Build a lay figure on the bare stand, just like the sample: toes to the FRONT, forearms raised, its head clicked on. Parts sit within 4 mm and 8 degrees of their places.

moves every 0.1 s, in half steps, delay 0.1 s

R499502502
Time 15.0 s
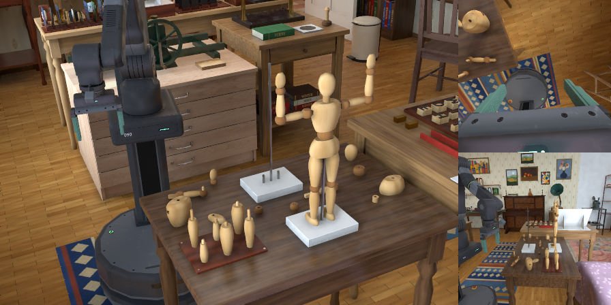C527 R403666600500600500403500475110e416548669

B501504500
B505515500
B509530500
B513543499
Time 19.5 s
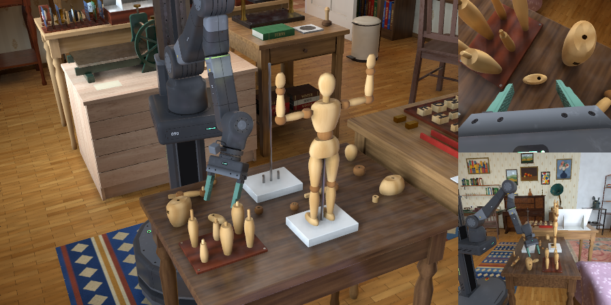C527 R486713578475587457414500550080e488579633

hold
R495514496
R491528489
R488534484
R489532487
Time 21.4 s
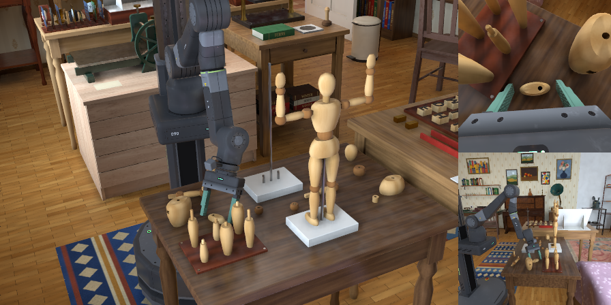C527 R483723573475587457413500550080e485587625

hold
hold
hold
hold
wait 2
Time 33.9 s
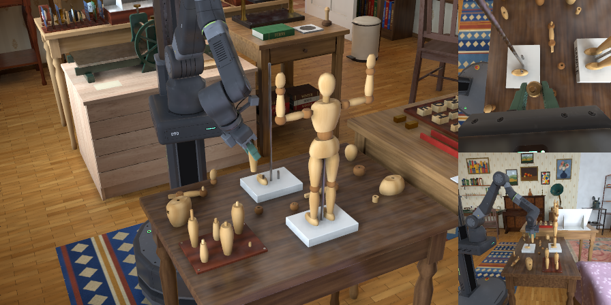C527 R513686600543587525549500413026e479565644

R534544572
R524538548
R513530527
R505518512
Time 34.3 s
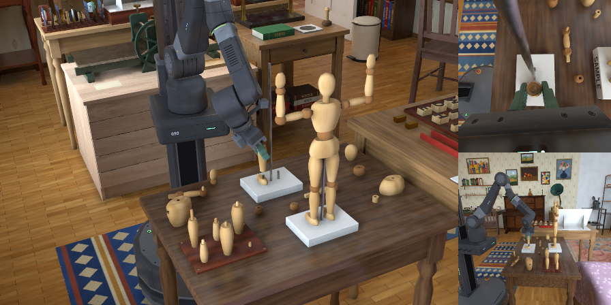C527 R520695613543587525549500413026e485565647

hold
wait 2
R498502501500500500490
R498506501
R498510501
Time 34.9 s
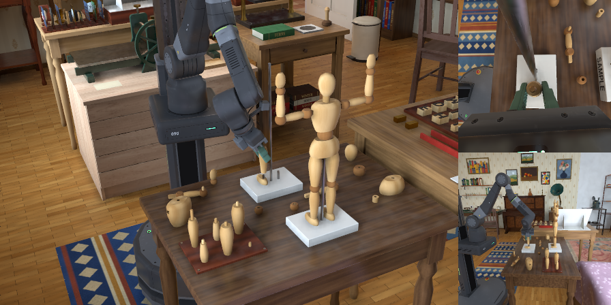C527 R520696614543587525549501413026e486566647

R500512500
R500512500
R499512502
R498510501
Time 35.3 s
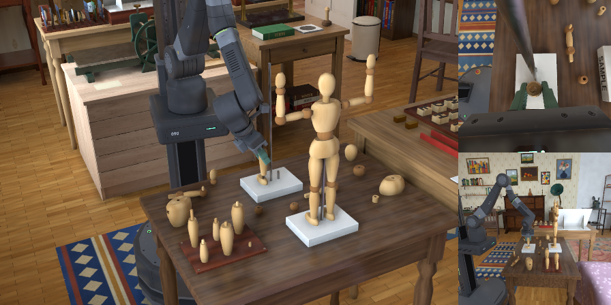C527 R520699614543587525549501413026e487567645

R498510501
R499512502
R499512502
R499510502
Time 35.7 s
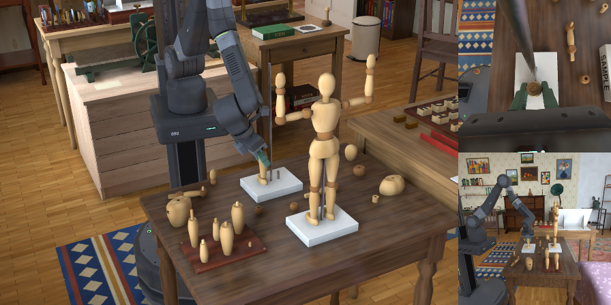C527 R520701614543587525549501413026e487568644

hold
R499500502
hold
hold
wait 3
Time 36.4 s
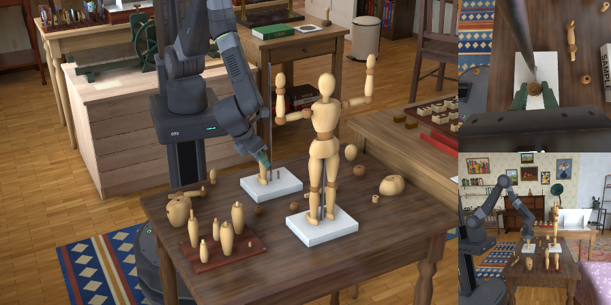C527 R520702614543587525549501413026e488569643

R498502501500500500514
hold
hold
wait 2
R492488498
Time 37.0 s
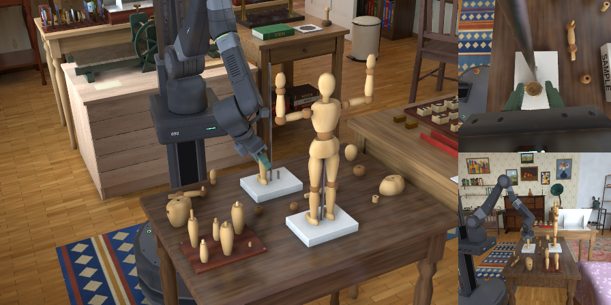C527 R520702614543587525549501413040e488569643

R483470493
R474456482
R469450470
R464464442501500498503
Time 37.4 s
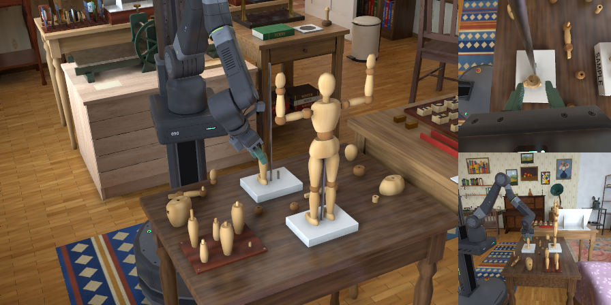C527 R516695611543587525549501413040e484566645

R458484411501500498506
R463520396500500500500
R473552397
R489576414
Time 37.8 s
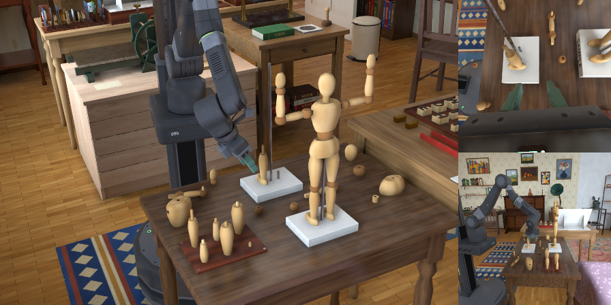C527 R509694592543587525549500413046e479570639

R503588437
R512578464
R514558487
R511530499
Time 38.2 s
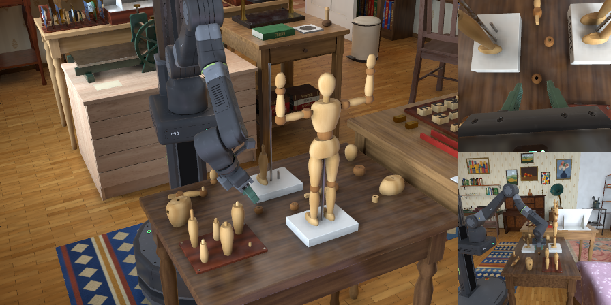C527 R509710580543587525549501413046e480586624

R506512502
hold
R499502502
hold
R503510505
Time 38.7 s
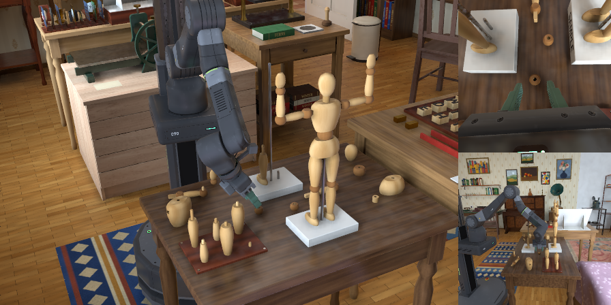C527 R510713580543587525549500413046e482589623

R510522507
R516532511
R518534511
R516530511
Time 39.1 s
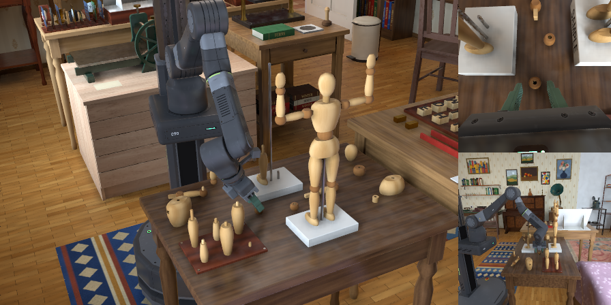C527 R513718581543587525549500413046e483591622

R512524510
R507516506
R503510503500500500475
R501506502
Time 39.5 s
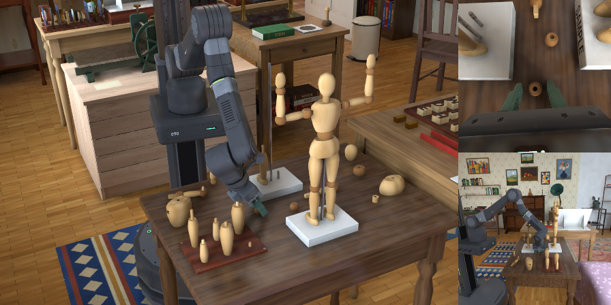C527 R515722583543587525549500413046e486594621

hold
hold
hold
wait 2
R500488500
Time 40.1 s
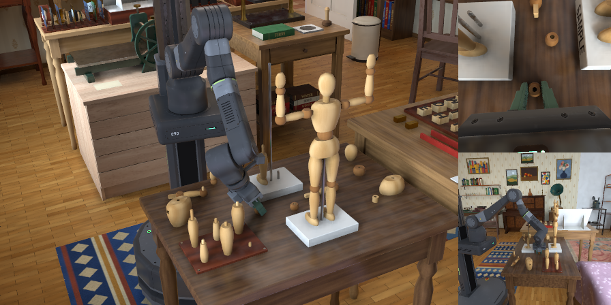C527 R515723583543587525549500413025e486595620

R499468502
R498442506
R497422512
R492404523
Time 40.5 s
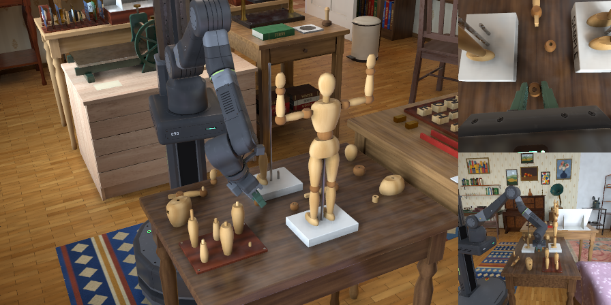C527 R515714583543587525549500413025e485590623

R484392533
R481388545
R481392553
R494410565
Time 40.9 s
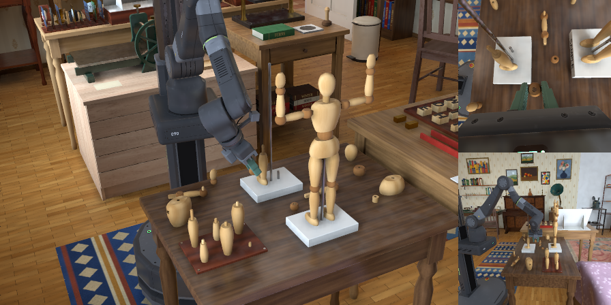C527 R512691591543587524549500413025e480572636

R512434574
R529464581
R541488582
R537508567
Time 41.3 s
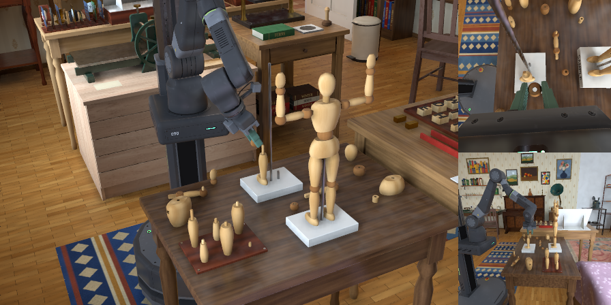C527 R515678607543587525549500413025e478559652

R526520541
R512520518
R502510507
hold
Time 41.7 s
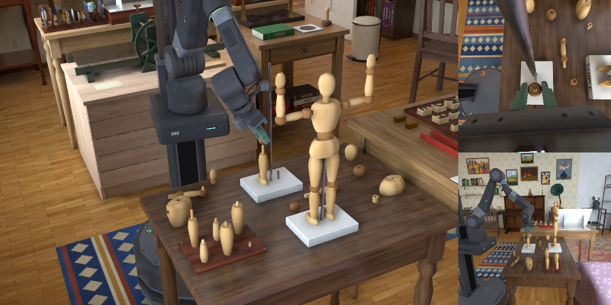C527 R520681614543587525549501413025e482558656

hold
R499502502498500499490
R498504501
R498508501
R499512502
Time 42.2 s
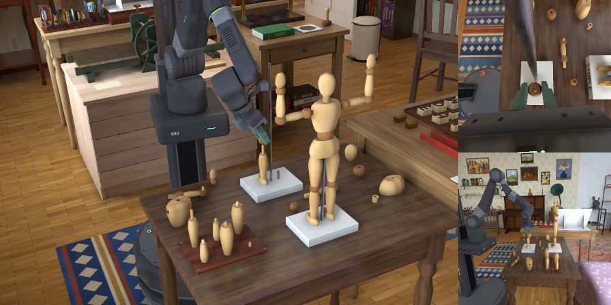C527 R520682614543587524549500413025e482557656

R499514502
R499512502
R498512501
R499512502
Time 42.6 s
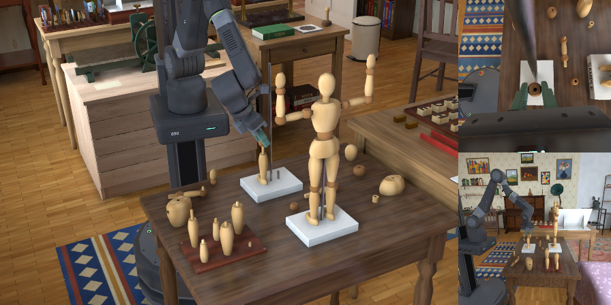C527 R520684614543587524549500413025e482559655

R500512500
R500512500
R498512501
R498512501
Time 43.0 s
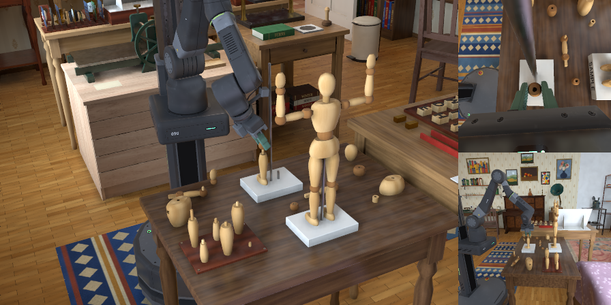C527 R520686614543587524549500413025e483560653

R499512502
R499512502
R499512502
R498512501
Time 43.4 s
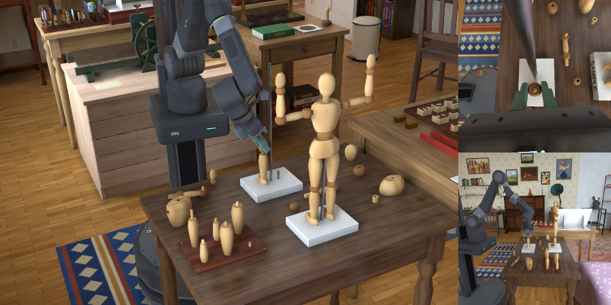C527 R520689614543587524549500413025e484561652

R498512501
R499508502
R499504502
hold
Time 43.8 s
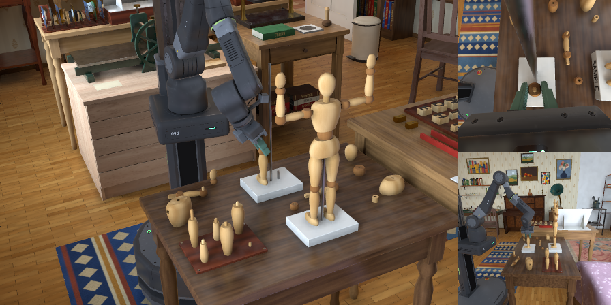C527 R520691614543587524549500413025e484562650

hold
R499502502500500500514
hold
hold
hold
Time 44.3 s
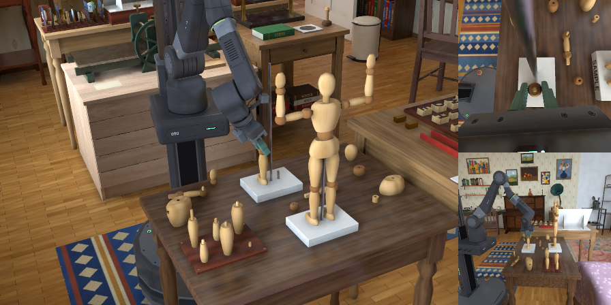C527 R520691614543587524549500413037e484562650

R496496499
R489482495
R480466490
R474460482500502500500
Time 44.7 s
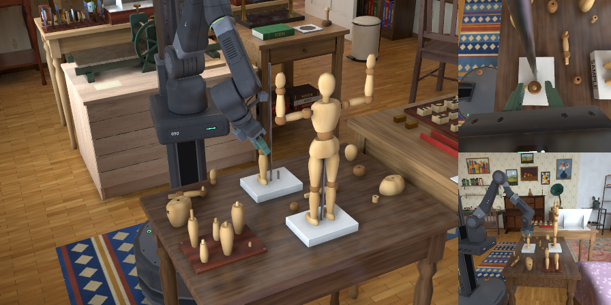C527 R519688614543587524549500413039e484561651

R469462469
R460472443501504498500
R450480419500508500508
R445490401500512500500
